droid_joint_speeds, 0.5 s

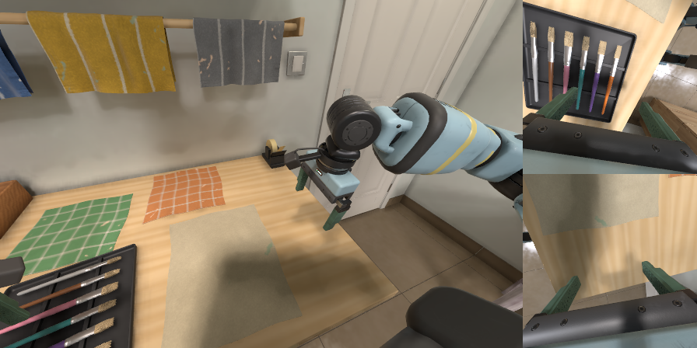R joints 128 64 -82 123 94 -93 -28, 454 -283 148, 15 5 -99, 99 -5 15, 110. L joints 124 61 -84 126 96 -95 -23, 417 262 109, -1 -1 -100, -100 -4 1, 110. Torso joints 339. Base. Head -25 35. Camera 216 -37 457, 74 -35 -57, -42 -91 0

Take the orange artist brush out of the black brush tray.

[0.00, 0.04, -0.01, 0.01, 0.18, -0.20, 0.08, 0.00, 0.00, 0.00, 0.00, 0.00, 0.00, 0.00, 0.00, 0.00, 0.000, 0.000, 0.000, 0.000, 0.00, 0.00]
